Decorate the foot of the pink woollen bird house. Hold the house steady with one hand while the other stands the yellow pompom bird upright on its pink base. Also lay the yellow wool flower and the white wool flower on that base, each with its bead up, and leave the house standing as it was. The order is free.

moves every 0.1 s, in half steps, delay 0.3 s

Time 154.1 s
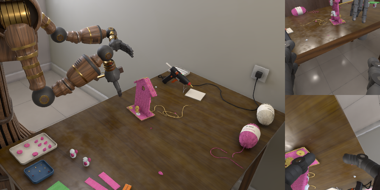C532 R488691554528595515466496594046t500460639i523601631m500524631r477603629e407679512 L485681643536529411407520468126t500576645i523426647m500426646r477426646e387661657

R546506540496512510500t500505500
R544508536496510510500t500507501
R543508532497510508500 L500498500
R542506531497510508500t500505500
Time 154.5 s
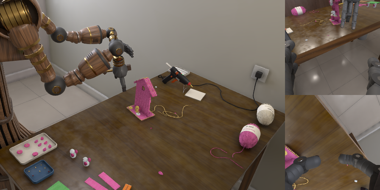C532 R496693568518598508479496598027t500472628i523601631m500517631r477603629e416676532 L485681643536529411407519468126t500576645i523426647m500426646r477426646e387661657

R539506528498508507500t500505499
R536506526498508507500t500500499m500498499
R531506524498508505500t500502498i500499500m500494497r500497503
R529506523498506505500t500500499i500501499m500499500r500500501
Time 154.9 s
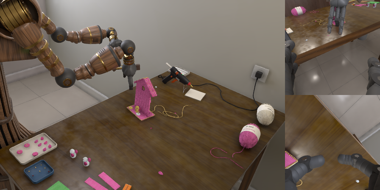C532 R504695574512599504486498599020t500478629i523601631m500516630r477603629e426669541 L485681643536529411407519468126t500576645i523426647m500426646r477426646e387661657

R525510520498506505500t500503499i500501499m500497499r500498502
R524512516500506504500t500502501m500503502r500501499
R517514510500504504500i500504496m500503501
R511516506r500504497
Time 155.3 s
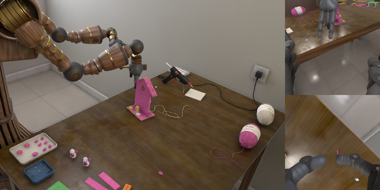C532 R512697580506600501493500600014t500480628i523599633m500513629r477602630e434663546 L485681643536529411407519469126t500576645i523426647m500426646r477426646e387661657

R506518504500502500500
R501516502r500502498
R500512500
R500510500
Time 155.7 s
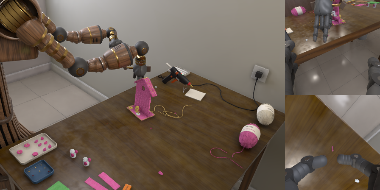C532 R516700583502600500496500600015t500482629i523599632m500515630r477601631e439658548 L486681643536529411407519469126t500576645i523426647m500426646r477426646e387661657

R500506500
hold
hold
hold
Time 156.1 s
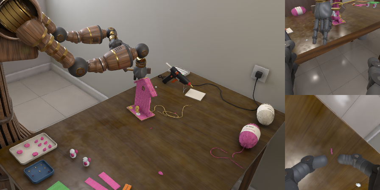C532 R517703583502600500496500600015t500482629i523599632m500516630r477603629e439659548 L485681643536529411407519469126t500576645i523426647m500426646r477426646e387661657

R500506500
R499514498
R499514498
R499512498
R500508500
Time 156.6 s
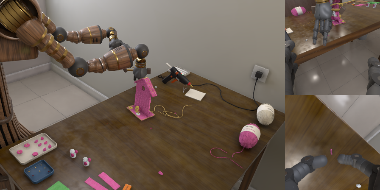C532 R517704584502600500496500600015t500482629i523599632m500516630r477603629e438659548 L485681643536529411407519469126t500576645i523426647m500426646r477426646e387661657

R500506500
R500502500
hold
hold
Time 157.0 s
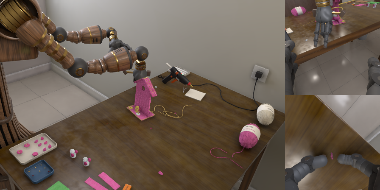C532 R517707583502600500496500600015t500482629i523599632m500516630r477603629e438659547 L485681643536529411407519469126t500576645i523426647m500426646r477426646e387661657

Rt500504500m500496500
R500500500t500505500m500495500
Rt500505500
Rt500504500m500495500
Rt500504500m500495500
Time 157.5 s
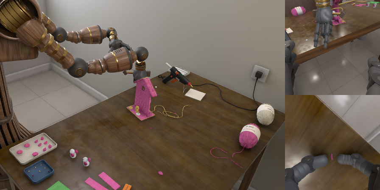C532 R517708583502600500496500600012t500484629i523599632m500514630r477603629e438659547 L485681643536529411407519469126t500576645i523426647m500426646r477426646e387661657

Rm500495500
Rt500504500m500495500
Rt500504500
Rt500504500
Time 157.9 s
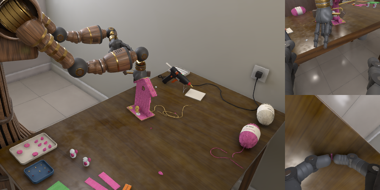C532 R517708583502600500496500600002t500489629i523599632m500508631r477603629e438659547 L485681643536529411407519469126t500576645i523426647m500426646r477426646e387661657

Rt500501498i500503497m500497498r500499501
Rt500502498i500501499m500494497r500495504
Rt500503497i500498502m500493496r500494505
Rt500503498i500496503m500494497r500494505
Ri500496503r500494505
R499498498i500496503r500494505
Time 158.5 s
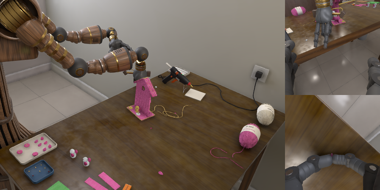C532 R517708583502600500496500600000t500491629i523598633m500505631r477601630e438659547 L485681643536529411407519469126t500576645i523426647m500426646r477426646e387661657

R499494498i500496503r500494505
R499488498r500494505
R500484500i500498501
R500484500
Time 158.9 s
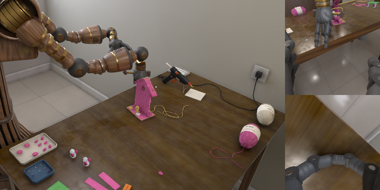C532 R517707583502600500496500600000t500491629i523593637m500504631r477597634e438659547 L485681643536529411407519469126t500576645i523426647m500426646r477426646e387661657

Ri500499500
Ri500497502
Ri500495503
hold
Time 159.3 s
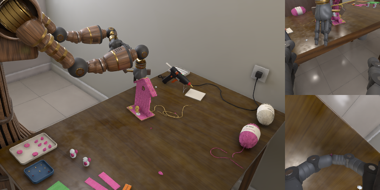C532 R517705583502600500496500600000t500491629i523590639m500504631r477592638e438659548 L485681643536529411407519469126t500576645i523426647m500426646r477426646e387661657

R499498496501502497500
R496498489501510491500i500498501
R494498479499518486500
R492500475498524484500i500498501
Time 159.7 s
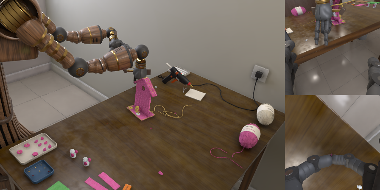C532 R517705583503600500497500600000t500491629i523586642m500504631r477591638e438659548 L485681643536529411407519469126t500576645i523426647m500426646r477426646e387661657

R492500473499526481500
R492500473499526481500
R491500471497526482500i500498501
R493500471496526480500t500502499i500499500m500496498
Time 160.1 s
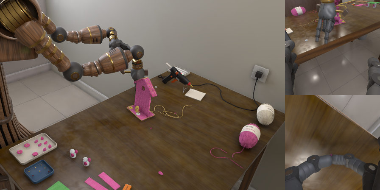C532 R516704579513599498511500599000t500491629i523584642m500504631r477591638e433664545 L485681643536529411407519469126t500576645i523426647m500426646r477426646e387661657

R493500471496526480500i500500499r500501499
R493500471497526482500
R493500472499526481500i500501500
R493502472499528481500i500502499m500497498r500499500
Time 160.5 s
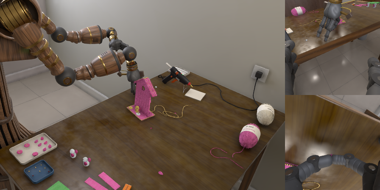C532 R514704573527596493530498595000t500491629i523585641m500504631r477591638e424670543 L485681643536529411407519469126t500576645i523426647m500426646r477426646e387661657

R492502473497526482500i500503499
R492500475497526482500i500503498
R493500477497524482500i500502499m500496498r500499501
R496500478498520484500r500498501
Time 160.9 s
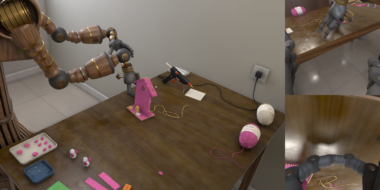C532 R513704566538591486548494587000t500491629i523587640m500504631r477591638e416674541 L485681643536529411407519469126t500576645i523426647m500426646r477426646e387661657

R497502482499516487500t500503498i500498501m500496497r500497502
R497506486498514490500r500497502
R498508490500508494500i500497502m500495497r500497502
R500508494499504498500i500498501
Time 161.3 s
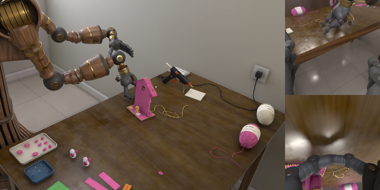C532 R512704561546586477561488578000t500491629i523589639m500504631r477589639e410676541 L485681643536529411407519469126t500576645i523426647m500426646r477426646e387661657

R502506495i500498501r500498501
Rm500496498
Rm500495497
Ri500497502
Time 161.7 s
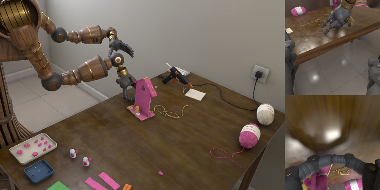C532 R512706559548584474565486575000t500491629i523587640m500504631r477586641e408677540 L485681643536529411407519469126t500576645i523426647m500426646r477426646e387661657

Ri500496502r500499501
Ri500497502m500496497r500499500
R500500500t500497499i500503498m500502499r500506496
Rt500490500i500509494m500511500r500513491
R500498500t500487500m500515500r500516489
R500496500i500511492r500513491
R497488499i500508493
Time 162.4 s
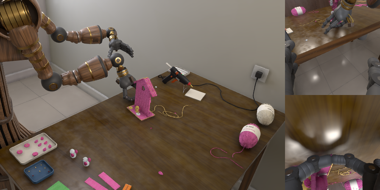C532 R512706559548584475565486575000t500491629i523588640m500504631r477584642e408677540 L485681643536529411407519469126t500576645i523426647m500426646r477426646e387661657

R495480498i500506495
R492474497
R492476497m500501500r500502498
R495486498r500502498
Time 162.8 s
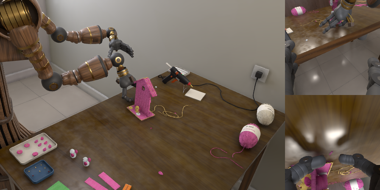C532 R512705559548584474565486575021t500479629i523599632m500518630r477602630e408677540 L485681643536529411407519469126t500576645i523426647m500426646r477426646e387661657

hold
hold
R508506503498508501500
R517512504495516504500
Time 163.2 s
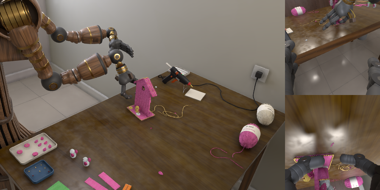C532 R510701558548584474565486575024t500478629i523603629m500520630r477601631e407677541 L485681643536529411407519469126t500576645i523426647m500426646r477426646e387661657

R517514506495516504500
R514514503495514504500
R507514502497510503500
R503512501
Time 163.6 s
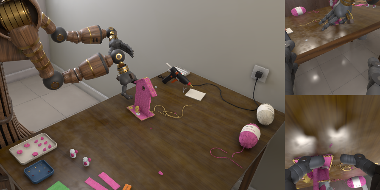C532 R512702559545584470569488571024t500478629i523603629m500520630r477601631e410675543 L485681643536529411407520469126t500576645i523426647m500426646r477426646e387661657

R501510502
R500508500
hold
hold
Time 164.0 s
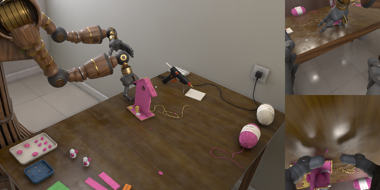C532 R514705559540584465575492566024t500478629i523603629m500520630r477601631e414674545 L485681643536529411407519469126t500576645i523426647m500426646r477426646e387661657

hold
R503500501
R503500503
R503500503
R503500503
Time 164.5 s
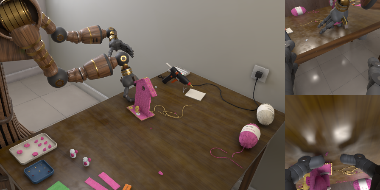C532 R514707559541584465575492566024t500478629i523603629m500520630r477601631e414674544 L485681643536529411407519469126t500576645i523426647m500426646r477426646e387661657

R503498503
R503498503
R503500503
hold
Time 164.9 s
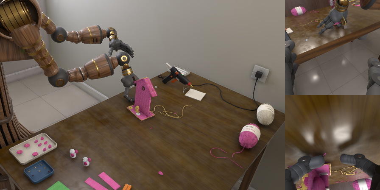C532 R515707560541584465575492566024t500478629i523603629m500520630r477601631e415673545 L485681643536529411407519469126t500576645i523426647m500426646r477426646e387661657

hold
hold
R497498499
R495498498
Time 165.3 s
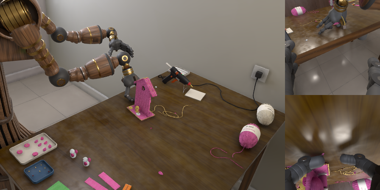C532 R516707560541584465575492566024t500478629i523603629m500520630r477601631e416673545 L485681643536529411407519469126t500576645i523426647m500426646r477426646e387661657

R494498496
R494500496
R496502495
hold
R500502500
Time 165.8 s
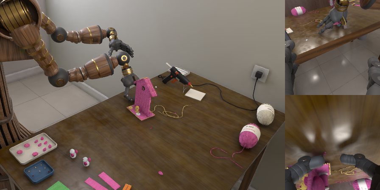C532 R515706560541584465575491566024t500478629i523603629m500520630r477601631e415673545 L485681643536529411407519469126t500576645i523426647m500426646r477426646e387661657

R503500503
hold
R503500503
R503500503
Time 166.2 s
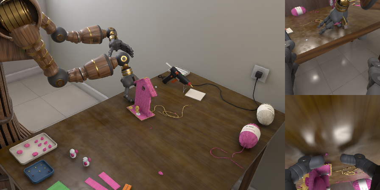C532 R515707560541584465575492566024t500478629i523603629m500520630r477601631e414674545 L485681643536529411407519469126t500576645i523426647m500426646r477426646e387661657

hold
R503500501
R503500501
Rt500501501
